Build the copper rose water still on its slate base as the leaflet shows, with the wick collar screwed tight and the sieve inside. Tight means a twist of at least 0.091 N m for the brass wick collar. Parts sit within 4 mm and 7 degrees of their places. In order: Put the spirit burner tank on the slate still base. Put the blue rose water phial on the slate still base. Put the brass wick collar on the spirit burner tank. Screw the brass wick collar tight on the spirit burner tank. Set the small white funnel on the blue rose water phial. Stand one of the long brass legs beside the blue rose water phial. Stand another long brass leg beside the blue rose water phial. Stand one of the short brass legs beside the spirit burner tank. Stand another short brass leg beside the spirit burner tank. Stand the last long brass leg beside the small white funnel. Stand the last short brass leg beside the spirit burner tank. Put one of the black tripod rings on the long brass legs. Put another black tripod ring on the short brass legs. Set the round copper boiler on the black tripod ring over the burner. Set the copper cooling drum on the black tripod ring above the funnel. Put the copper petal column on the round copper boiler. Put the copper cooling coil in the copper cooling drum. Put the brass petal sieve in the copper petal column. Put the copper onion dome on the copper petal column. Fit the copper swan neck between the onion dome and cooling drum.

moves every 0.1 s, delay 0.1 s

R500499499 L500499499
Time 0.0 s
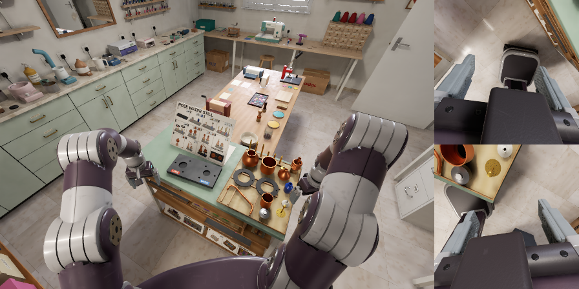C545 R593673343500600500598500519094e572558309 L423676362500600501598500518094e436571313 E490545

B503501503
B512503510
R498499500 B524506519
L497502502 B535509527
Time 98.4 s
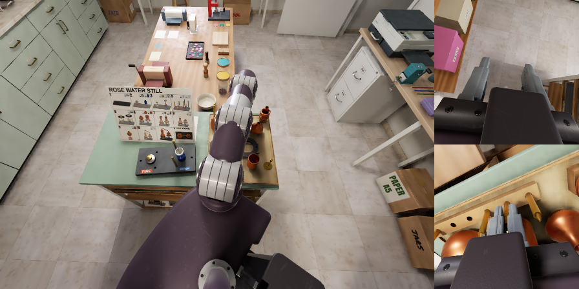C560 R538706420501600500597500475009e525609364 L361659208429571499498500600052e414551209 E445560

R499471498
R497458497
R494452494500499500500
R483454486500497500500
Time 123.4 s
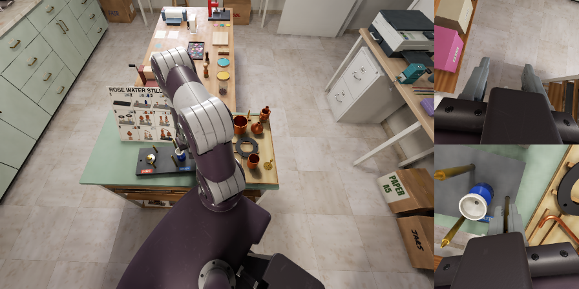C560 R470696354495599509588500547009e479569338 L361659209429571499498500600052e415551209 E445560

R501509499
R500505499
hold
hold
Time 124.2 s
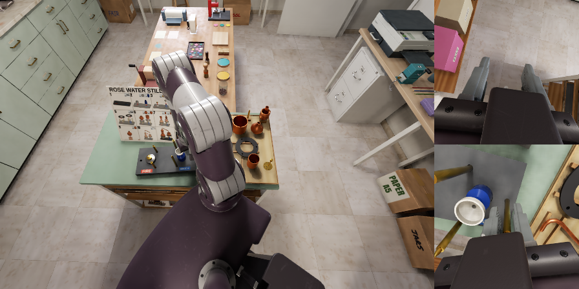C560 R470699354495599509588500547023e478573339 L361659209429571499498500600052e415551210 E445560

R500499499
hold
hold
hold
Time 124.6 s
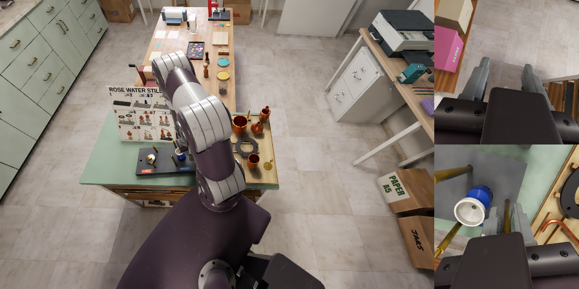C560 R469699354495599509588500547023e478573339 L361659209429571499498500600052e415551209 E445560

hold
R501485500
R501470500e505472492 Le501500500
R502457500
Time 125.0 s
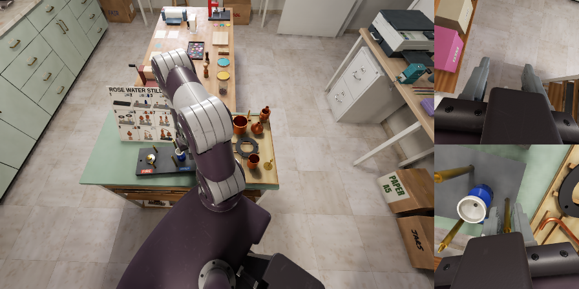C560 R470695354495599510588500547023e479571338 L361659209429571499498500600052e415551209 E445560

R507453503500503500500
R521466515500509500500
R534485528499515500500
R542497535499518500500
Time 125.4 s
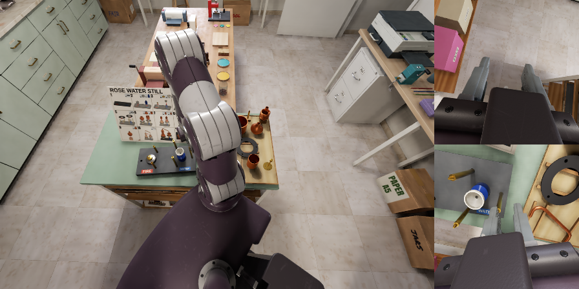C560 R475680359495599510592500540023e485557333 L361660209429571499498500600052e415552210 E445560

R545502537500519499500
R546504536500518499500
R546504536501517499503
R546503535501515499500
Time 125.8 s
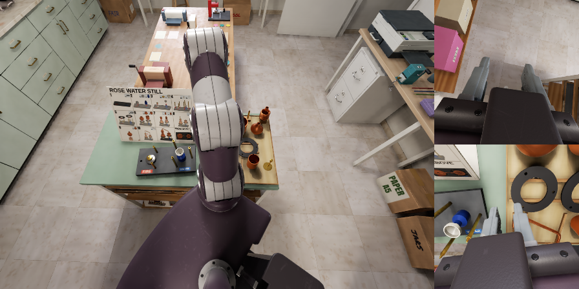C560 R493682374498599510599501514024e497560340 L361660209429571499498500600052e415552209 E445560

R545503535501514499500
R545504536501514499500
R545504535500513499500
R545504535500511499500
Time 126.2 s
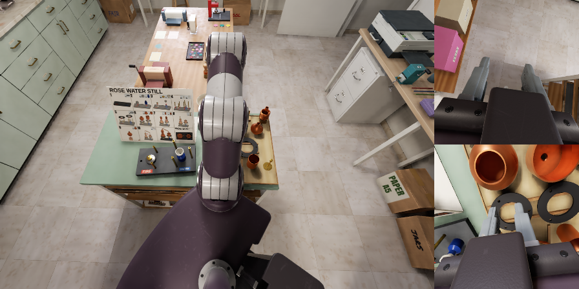C560 R512684390500599510600501493026e509565347 L361660209429571499498500600052e415552209 E445560

R544503536501510499500
R545503536501509499500
R545503535501509499500
R544504535501508499500
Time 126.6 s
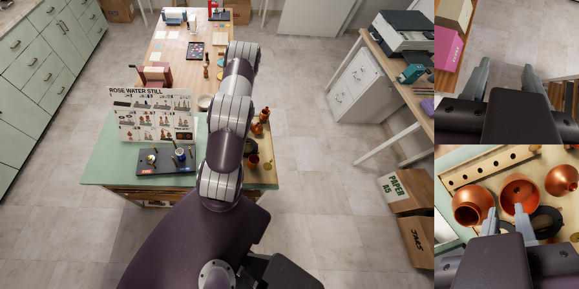C560 R531685405502600510598500479026e519574354 L361660209429571499498500600052e415552209 E445560

R542504534501507499500
R533502526501505500500
R523501517502504500500
R512500508
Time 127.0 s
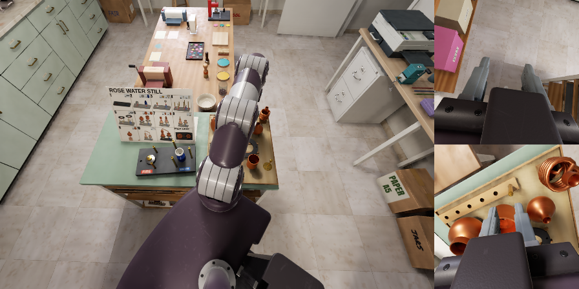C560 R547687419502599510595501470026e528589359 L360660208429571499498500600052e414552209 E445560

R504499502501501499500
hold
hold
hold
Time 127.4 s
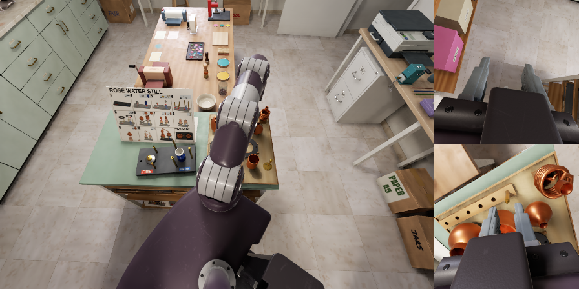C560 R548687420503599510595500469026e529590360 L361660209429571499498500600052e414552209 E445560

hold
R499498499
hold
hold
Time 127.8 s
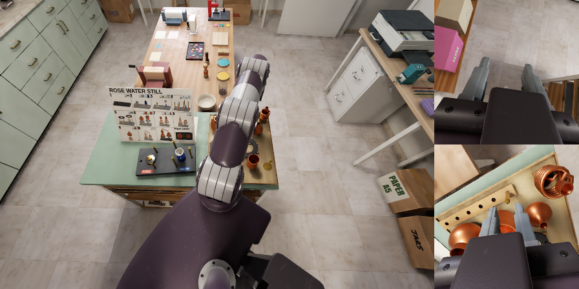C560 R548687420503599510595500469026e529590360 L361660208429571499498500600052e414552209 E445560

hold
R500512500
R501526500
R501533500
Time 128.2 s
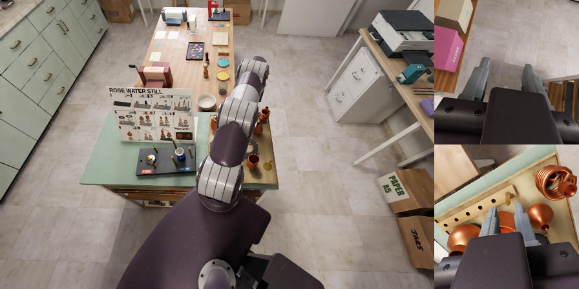C560 R548691420503599510595500469026e529592360 L361660209429571499498500600052e414552209 E445560

R500534500
R500528499
R500520499
R500509499
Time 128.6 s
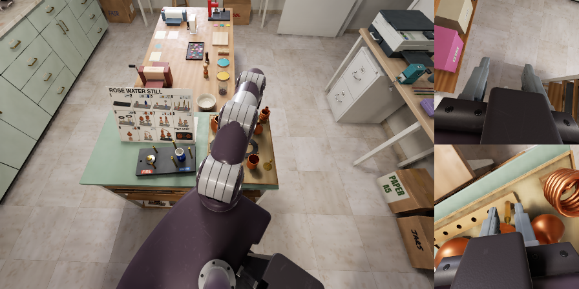C560 R548705420503599510595500469026e530603362 L361660208429571499498500600052e414552209 E445560

hold
R500499499
hold
R500499499500500500474
hold
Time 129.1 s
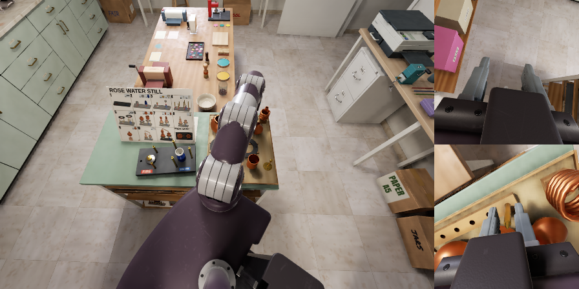C560 R548706420503599510595500469026e530606362 L361660209429571499498500600052e414552209 E445560

hold
hold
hold
hold
R500485499
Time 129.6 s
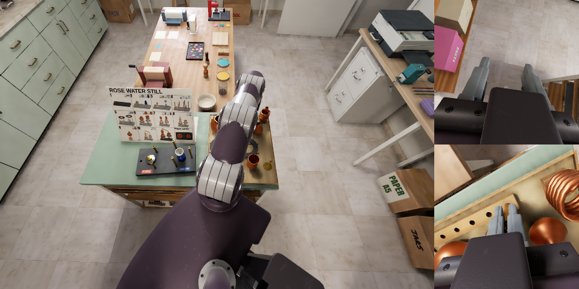C560 R548706420503599510595500469009e530606362 L361660208429571499498500600052e414552209 E445560

R499470498
R495457496500499500500
R489451493500498500500
R476456487499496500500
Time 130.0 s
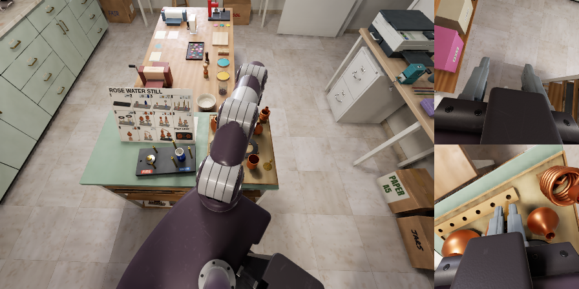C560 R547693419503599511595500470009e529596361 L360660208429571499498500600052e414552209 E445560

R464467481499493500500
R456474478499491500500
R454478476499491501500
R452481475499490501500
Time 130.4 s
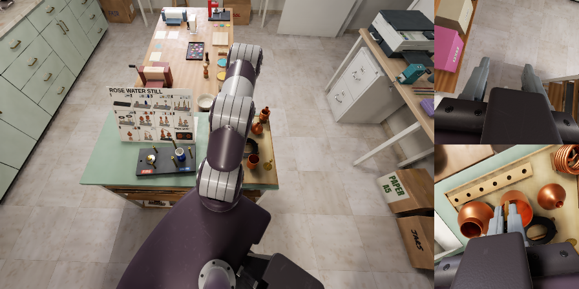C560 R531680412503599511598499480009e521577356 L361660209429571499498500600052e414552209 E445560

R451484475499489501500
R451487474499489501500
R451490474499488500500
R450494475500487500500
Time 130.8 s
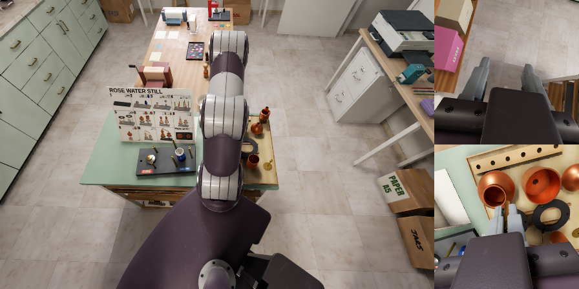C560 R511674401501599511600500495009e510566349 L361660209429571499498500600052e415552209 E445560

R449497474499486501500
R449498474499486501500
R450499475500485501500
R451499475500485501500
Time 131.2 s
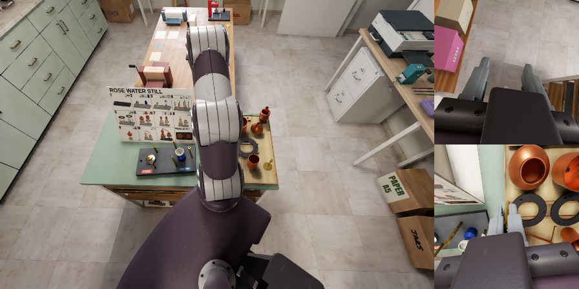C560 R489673391499599511599499516009e498560343 L361660209429571499498500600052e415552209 E445560

R451499474499485501500
R450499475499484501500
R450500475500483501500
R450500475500483501500
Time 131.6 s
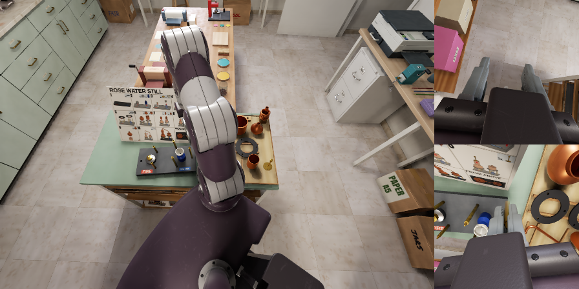C560 R468673380497599510592499538009e487558338 L361660209429571499498500600052e415552209 E445560

R450499474499484501500
R450499474499484501500
R450499475500484501500
R450500475500484501500
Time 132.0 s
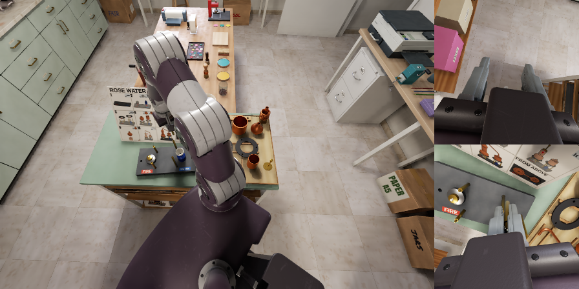C560 R446673369494599509580499559009e475559332 L361660209429571499498500600052e415552209 E445560

R451501475499485501500
R452507476499486501500
R453514476500487501500
R457523478500488501500
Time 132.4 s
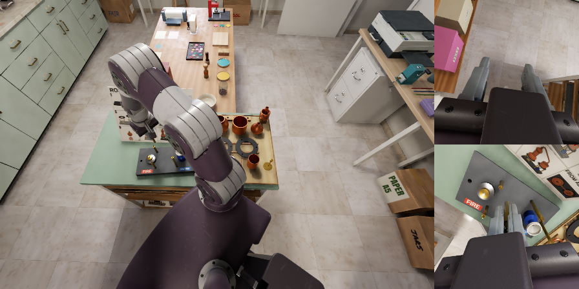C560 R425675359493599507566499575009e464562327 L361660209429571499498500600052e415552210 E445560

R460532480500489501500
R465538483500491501500
R470540485500493501500
R479535489500495502500
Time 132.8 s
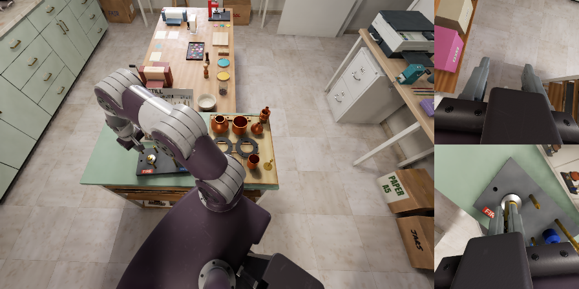C560 R409690351493600506554499584009e451575325 L361660209429571499498500600052e415552209 E445560

R488527493500497502500
R495514497500498501500
R499504499
hold
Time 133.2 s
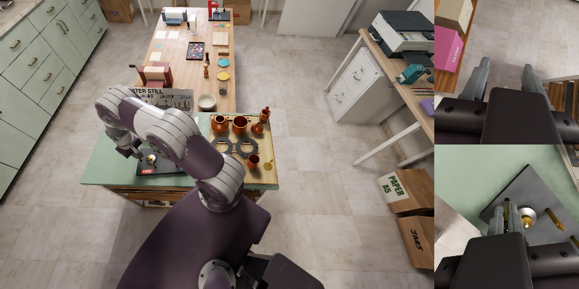C560 R404700348491599505550500586009e445586324 L361660209429571499498500600052e415552209 E445560

hold
hold
hold
R502499500
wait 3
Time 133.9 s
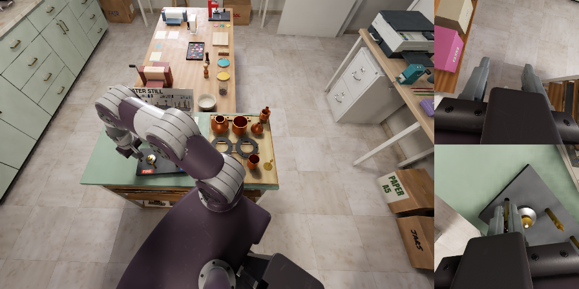C560 R404700348491599505550500586009e445586324 L361660209429571499498500600052e415552209 E445560

R500503500
R499507500
R499509500
R500510500
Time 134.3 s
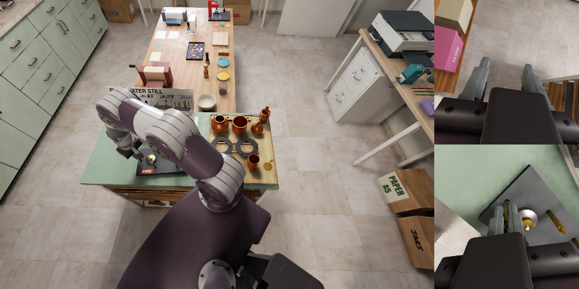C560 R404702348491599505550500586009e444587325 L361660209429571499498500600052e415552209 E445560

R501510500
R501509500501500501500
R501505500
hold
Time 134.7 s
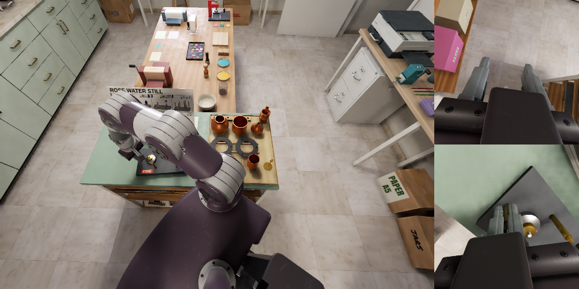C560 R403706348491599506550499586009e443591325 L361660209429571499498500600052e415552209 E445560

hold
hold
R501502500500500500515
R501502500500500500513
hold
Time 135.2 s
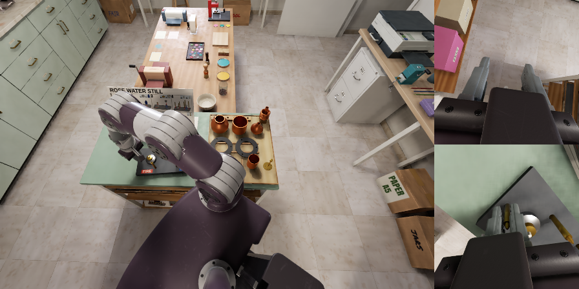C560 R403706348491599506550499586024e443591325 L361660209429571499498500600052e415552210 E445560

hold
hold
hold
hold
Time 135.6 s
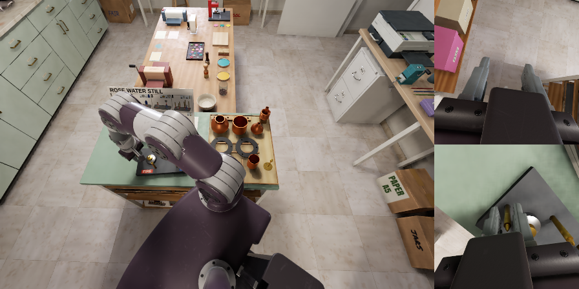C560 R403707348491599506550499586022e443592325 L361660209429571499498500600052e415552209 E445560

hold
R501485500
R503471500
R513463502499503500500
R525461505499506500500
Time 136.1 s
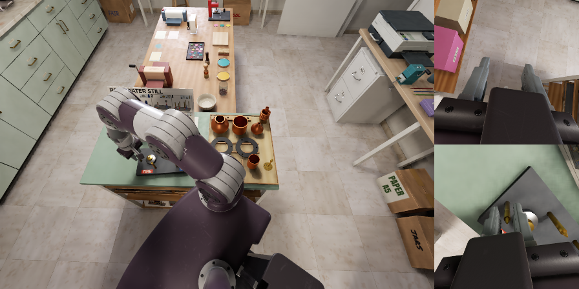C560 R404701348491599506550499586022e445587324 L361660209429571499498500600052e415552209 E445560

R538467509499508499500
R547476511499511498500
R551481512498513498500
R552481512498514498522
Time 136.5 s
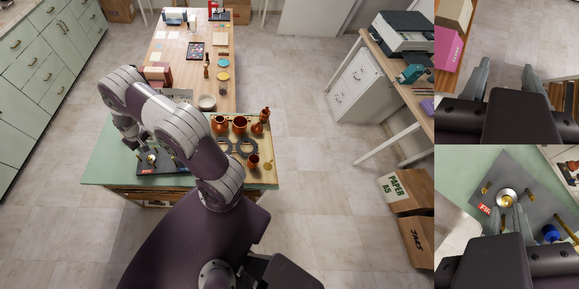C560 R418687352492599506560500580022e455572326 L361660209429571499498500600052e415552210 E445560

R553483511498514498500
R553485511499515498500
R554490511499517498500
R555497512498518498500
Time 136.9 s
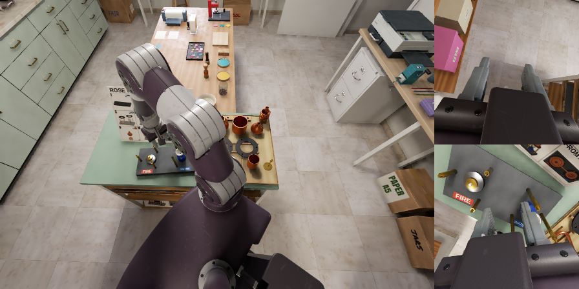C560 R440680357494600505576501565044e468562329 L361660209429571499498500600052e415552209 E445560

R554505512498518498500
R551514511498518498500
R548522510499518498500
R546528510499517498500
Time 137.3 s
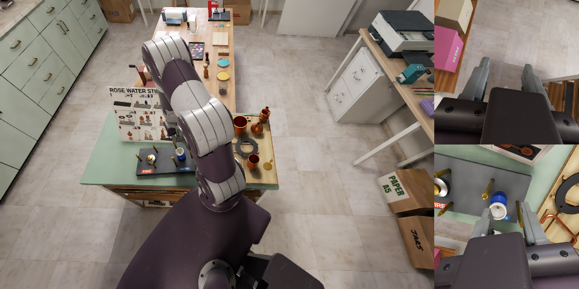C560 R462682363497600503590502543044e479561335 L361660209429571499498500600052e415552209 E445560

R546531510499517499500
R545531509499518499500
R545531509499518499500
R542530509499516499500
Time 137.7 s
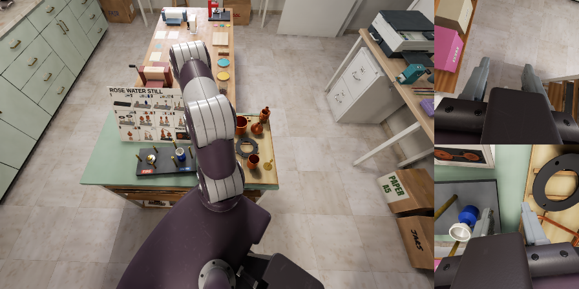C560 R482695367498600501598501519044e489571346 L361660209429571499498500600052e415552209 E445560

R534524507500513499500
R524516504500509499500
R513508501500505499500
hold
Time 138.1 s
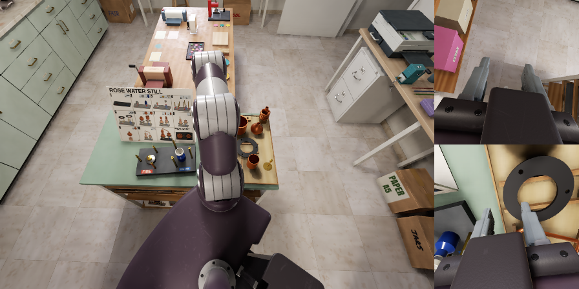C560 R496706371499600499600501499044e499581353 L361660209429571499498500600052e415552209 E445560

R501500499
hold
hold
R501499500
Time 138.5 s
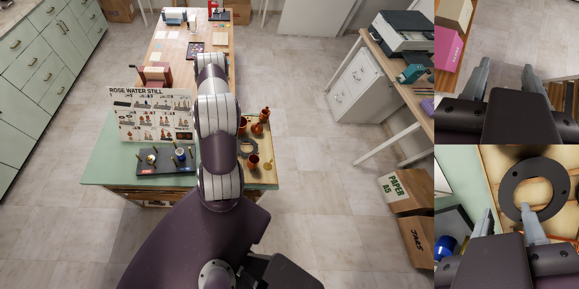C560 R497706371500600500600500498044e499581353 L361660209429571499498500600052e415552209 E445560

R501505500501500500500
R500517500
R500523500
R500521500501500499500
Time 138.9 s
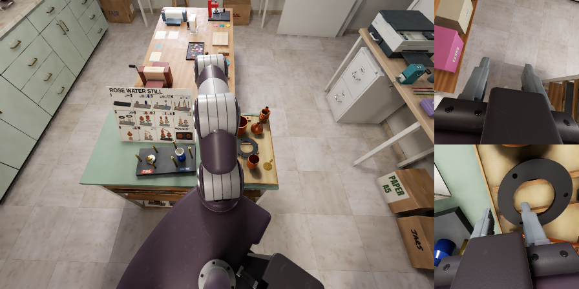C560 R497710371500600500600500498044e499584354 L361660209429571499498500600052e415552209 E445560

R500514499
R500505499
R501500499
hold
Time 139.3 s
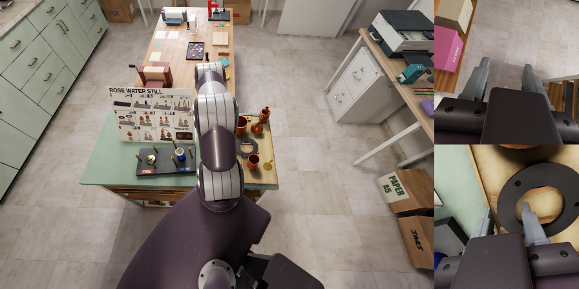C560 R497716371501600501600499498044e498590356 L361660209429571499498500600052e415552209 E445560

R500499499500500500460
R500499499500500500460
R500499500500500500468
hold
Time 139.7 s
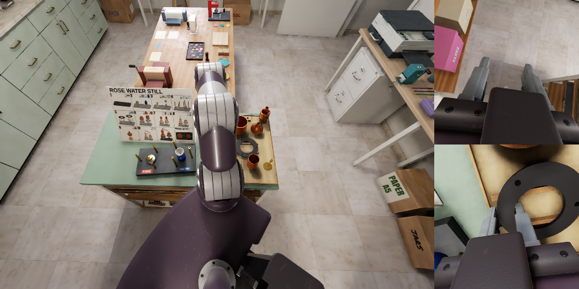C560 R497716371501600501600499498028e498590356 L361660209429571499498500600052e415552209 E445560

hold
R501499499
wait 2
R500487499
R499474499500500501500
